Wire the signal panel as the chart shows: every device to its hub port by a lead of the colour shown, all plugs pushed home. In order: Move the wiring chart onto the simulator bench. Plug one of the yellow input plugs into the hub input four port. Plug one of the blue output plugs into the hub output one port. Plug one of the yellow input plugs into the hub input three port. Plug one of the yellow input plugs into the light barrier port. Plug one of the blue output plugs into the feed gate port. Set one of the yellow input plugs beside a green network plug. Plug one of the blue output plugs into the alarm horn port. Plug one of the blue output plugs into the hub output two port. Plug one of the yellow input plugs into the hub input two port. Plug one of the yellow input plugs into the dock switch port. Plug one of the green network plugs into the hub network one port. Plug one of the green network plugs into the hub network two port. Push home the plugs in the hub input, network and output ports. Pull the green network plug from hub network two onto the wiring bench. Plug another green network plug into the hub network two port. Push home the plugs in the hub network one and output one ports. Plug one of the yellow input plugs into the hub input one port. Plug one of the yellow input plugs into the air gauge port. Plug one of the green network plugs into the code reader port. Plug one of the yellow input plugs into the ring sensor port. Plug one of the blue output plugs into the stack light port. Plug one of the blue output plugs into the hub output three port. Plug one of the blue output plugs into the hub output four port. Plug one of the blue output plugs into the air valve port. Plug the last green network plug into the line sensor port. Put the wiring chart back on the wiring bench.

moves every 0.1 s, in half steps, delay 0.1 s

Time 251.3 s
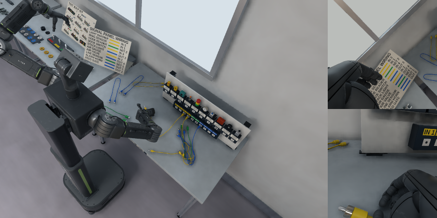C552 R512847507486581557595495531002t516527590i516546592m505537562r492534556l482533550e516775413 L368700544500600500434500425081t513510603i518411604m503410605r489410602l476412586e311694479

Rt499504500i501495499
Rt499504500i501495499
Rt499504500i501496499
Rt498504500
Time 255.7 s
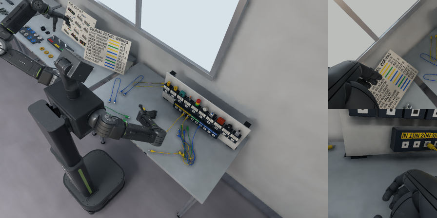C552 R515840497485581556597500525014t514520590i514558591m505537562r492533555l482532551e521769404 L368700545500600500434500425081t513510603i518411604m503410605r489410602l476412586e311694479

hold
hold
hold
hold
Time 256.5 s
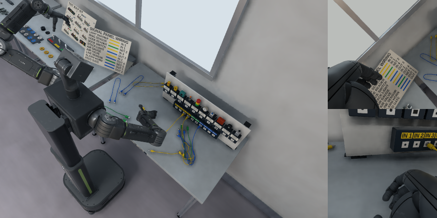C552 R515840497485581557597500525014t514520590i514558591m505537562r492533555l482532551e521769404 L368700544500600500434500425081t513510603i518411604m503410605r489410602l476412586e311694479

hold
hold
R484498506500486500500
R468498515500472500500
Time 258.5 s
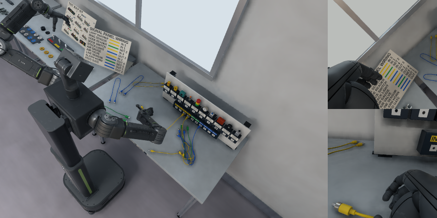C552 R506840501472581551588500548014t514521590i514558591m505537562r492533555l482532551e522768407 L368700544500600500434500425081t513510603i518411604m503410605r489410602l476412586e311694479

R485502519502496499500
R469502541502494496500
R458504558503490495500
R450504565505488493500e472518562
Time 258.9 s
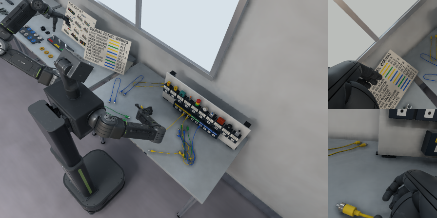C552 R504841505472581551587499550014t514521590i514558591m505537562r492533555l482532551e521769409 L368700544500600500434500425081t513510603i518411604m503410605r489410602l476412586e311694479

R453510562
R460516554505490496500
R472524538
R482530521
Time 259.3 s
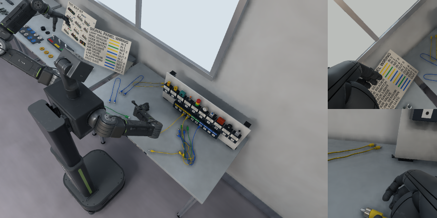C552 R497843514471581551584496554014t514521590i514558591m505537562r492533555l482532551e516772418 L368700545500600500434500425081t513510603i518411604m503410605r489410602l476412586e311694479

R491530511
R494524505
R498516501
R497508500
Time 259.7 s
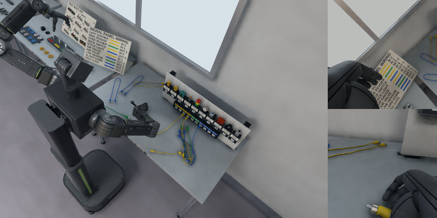C552 R496847517471581551583495555014t514520590i514558591m505537562r492533555l482532551e513775421 L368700544500600500434500425081t513510603i518411604m503410605r489410602l476412586e311694479

hold
R499504498i500498500
Ri500495500
hold
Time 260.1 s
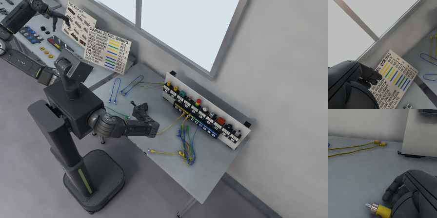C552 R496847517471581551583495555013t515521590i514557591m505537562r492533555l482532550e512776421 L368700544500600500434500425081t513510603i518411604m503410605r489410602l476412586e311694479

Ri500495500
Ri500495500
Ri501495500
Ri501495500
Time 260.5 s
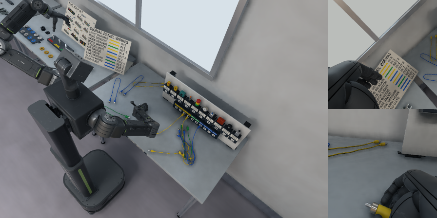C552 R496847517471581551583495555010t515521590i515551592m505537562r492533555l482532550e512776421 L368700544500600500434500425081t513510603i518411604m503410605r489410602l476412586e311694479

Ri501495500
Ri500495500
Rt499499501i500495500
Ri500495499
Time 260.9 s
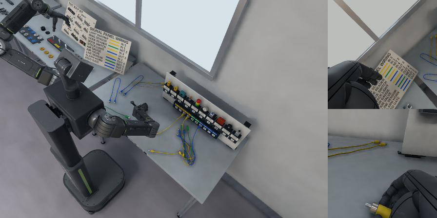C552 R496847517471581551583495555007t515521590i516545592m505537562r492533555l482532550e512776421 L368700544500600500434500425081t513510603i518411604m503410605r489410602l476412586e311694479

Rt499502500i500498499
Rt500507498i501495496m500500499r500501498l500501498
Rt500511497i502492494m500500497r500500497l501500498
Rt500511497i502490494l501500498
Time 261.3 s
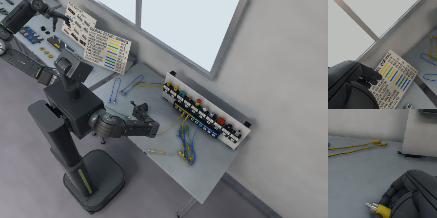C552 R496847517471581551583495555005t516523590i516544592m505537561r492534554l482533549e512776421 L368700544500600500434500425081t513510603i518411604m503410605r489410602l476412586e311694479

Rt499510496m500500497r500500498l501500498
Ri502488493m500500497r500500498l500500498
Rt499510495r500500498l500500498
Ri502487492m500500497r499500498l500500498
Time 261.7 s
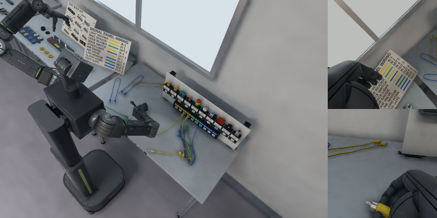C552 R495847517471581551583495555003t516525591i516545593m506537557r492534552l483533547e512776421 L368700544500600500434500425081t513510603i518411604m503410605r489410602l476412586e311694479

hold
Rm500500498r500500498l500500498
Rm500500498r500501498
hold
hold
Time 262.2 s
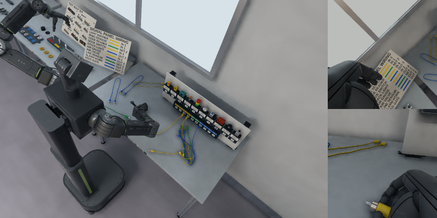C552 R495847517471581551583495555003t516525590i516545593m506537554r492534549l482533544e512776421 L368700544500600500434500425081t513510603i518411604m503410605r489410602l476412586e311694479

Rm500501499r500501499
Rt499507497i501493495m500500501r500500501l500500501
Rt498500500i499504498m500500505r500499503l500500502
Rt498496501i498512499m500499509r500499507l500500503
Rt498495500i499512499l500500505
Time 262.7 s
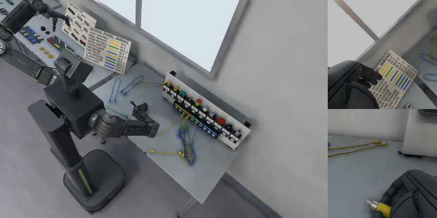C552 R495847517471581551583495555005t516525590i515548592m506537556r492534550l482533546e512776421 L368700544500600500434500425081t513510603i518411604m503410605r489410602l476412586e311694479

Ri499510500r500501503l500500505
Rt498495500i500503500m499500502r500500502
Rt498496501l500500502
Rt497497501i500499500m500500501
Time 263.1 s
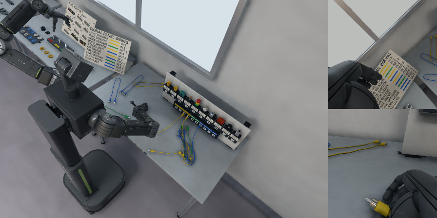C552 R496847517471581551583495555014t515521590i514559591m505536562r492534555l482533550e512776421 L368700544500600500434500425081t513510603i518411604m503410605r489410602l476412586e311694479

R500502497500500500500l500500501
hold
hold
hold
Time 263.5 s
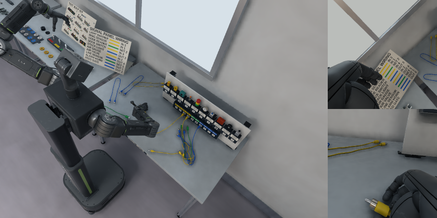C552 R496847517471581551583495555014t515520590i514558591m505536563r492533556l482533551e512776421 L368700544500600500434500425081t513510603i518411604m503410605r489410602l476412586e311694479

Rt497498502l500500499
R500492497
R500474494498502501500t496498502e514482501
R510462481498506504500e525472486
R527456452497510505500t499500500e539464460
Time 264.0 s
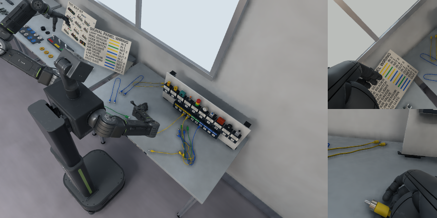C552 R496846517471581551583495555015t513519591i514558591m505536563r492533556l482533551e513775421 L368700544500600500434500425081t513510603i518411604m503410605r489410602l476412586e311694479

R538466432497510505500t502501499e542468442
R542478426497510505500t503502499e537474436
R535488440
R522494462
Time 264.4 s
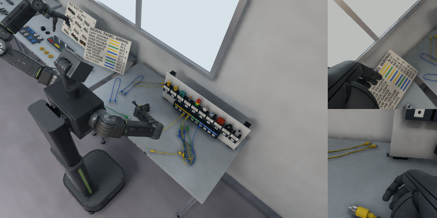C552 R500841509471581551586498551015t513520591i514558591m505536563r492533556l482533550e519770414 L368700544500600500434500425081t513510603i518411604m503410605r489410602l476412586e311694479

hold
hold
hold
hold
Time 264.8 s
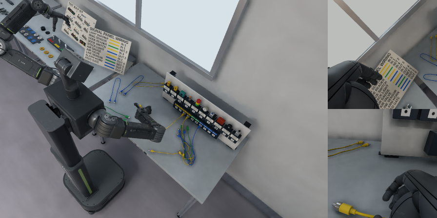C552 R503840505471581551587500549014t514521591i514558591m505536563r492533556l482533550e520769410 L368700544500600500434500425081t513510603i518411604m503410605r489410602l476412586e311694479

hold
hold
hold
hold
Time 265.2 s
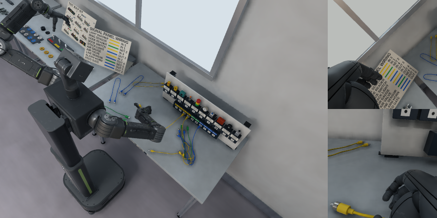C552 R503840505471581551587500549014t514521591i514558591m505536563r492533556l482533550e520769410 L368700544500600500434500425081t513510603i518411604m503410605r489410602l476412586e311694479

hold
hold
hold
hold
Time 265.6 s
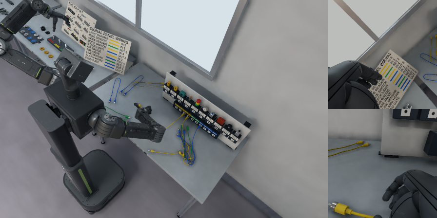C552 R503840505471581551587500549014t514521591i514558591m505536563r492533556l482533550e520769410 L368700544500600500434500425081t513510603i518411604m503410605r489410602l476412586e311694479

hold
hold
hold
hold
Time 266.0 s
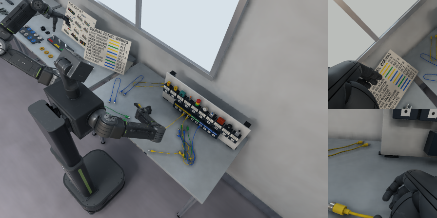C552 R503840505471581551587500549014t514521591i514558591m505536563r492533556l482533550e520769410 L368700544500600500434500425081t513510603i518411604m503410605r489410602l476412586e311694479

hold
hold
hold
hold
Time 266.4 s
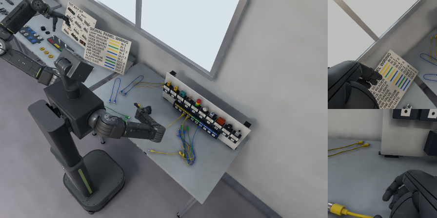C552 R503840505471581551587500549014t514521591i514558591m505536563r492533556l482533550e520769410 L368700544500600500434500425081t513510603i518411604m503410605r489410602l476412586e311694479

hold
hold
R497498503
R483500520502496499500
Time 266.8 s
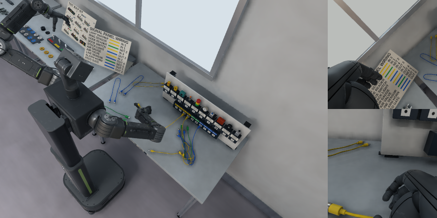C552 R503840505471581551587500549014t514521591i514558591m505536563r492533556l482533550e520769410 L368700544500600500434500425081t513510603i518411604m503410605r489410602l476412586e311694479

R465502542503492497500
R452504558503488495500e474514558
R445504567503486495500e469514567
R445508567503486495500e465514566
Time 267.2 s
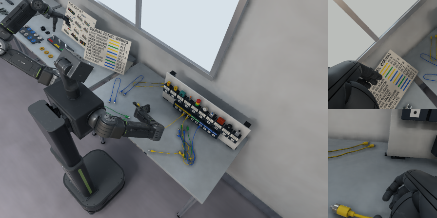C552 R499841509471581551585498552014t514521591i514558591m505536563r492533556l482533550e518770414 L368700544500600500434500425081t513510603i518411604m503410605r489410602l476412586e311694479

R449514560503488495500e462518560
R462524544e463522546
R476530527e468524531
R488532513e473522518
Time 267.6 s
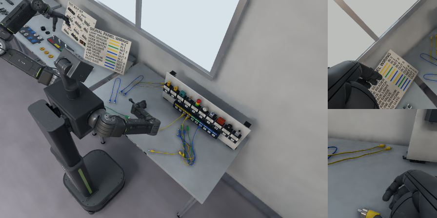C552 R491843519470581550582495558014t514521591i514558591m505536563r492533556l482533550e513773424 L368700545500600500434500425081t513510603i518411604m503410605r489410602l476412586e311694479

R494526505e481516512
R497516503
hold
hold
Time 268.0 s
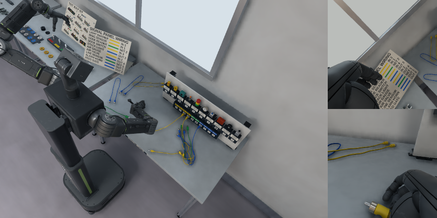C552 R490847522470581550581495558014t515521591i514558591m505536563r492533556l482533550e510776426 L368700544500600500434500425081t513510603i518411604m503410605r489410602l476412586e311694479

R500504497t499501500i500497500
Rt500503500i501495500
hold
Rt499503501i500495500
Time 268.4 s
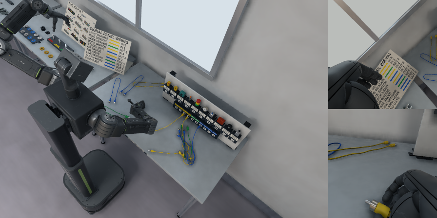C552 R489847522470581550581495558011t515522590i514556592m505536563r492533556l482533550e509776426 L368700544500600500434500425081t513510603i518411604m503410605r489410602l476412586e311694479

Rt498498501i500495500
Ri500495500
Ri501495500
Ri501495500
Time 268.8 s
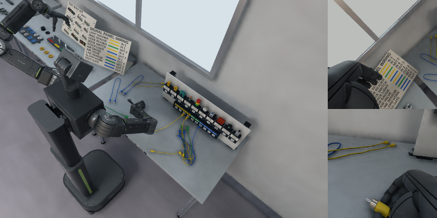C552 R490847522470581550581495558007t516523590i515550592m505536563r492533556l482533550e509776426 L368700544500600500434500425081t513510603i518411604m503410605r489410602l476412586e311694479

Rt499498501i501495500
Rt499500500i500499499
Rt499504499i500496497m500500499r500501499l500500499
Rt499509498i501492495m500500497r500500497l500500498
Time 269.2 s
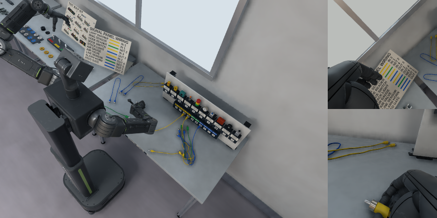C552 R490847522470581550581495558006t516522590i516546592m505536563r492533556l482533550e509776427 L368700544500600500434500425081t513510603i518411604m503410605r489410602l476412586e311694479

R500502497t500511497i502490495l501500498
Rm500500497l501500498
Rt500510496i502489494m500500497r500500498l501500498
Rr500500498l500500498
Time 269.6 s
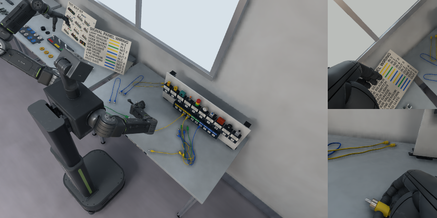C552 R490847522470581550581495558003t516525590i516546592m505537560r492533553l483533548e509776426 L368700544500600500434500425081t513510603i518411604m503410605r489410602l476412586e311694479

Rm500500497r500500498l500500498
Rt500510496i502488493r500500498l500500498
hold
Rm500500498r500500498l500500498
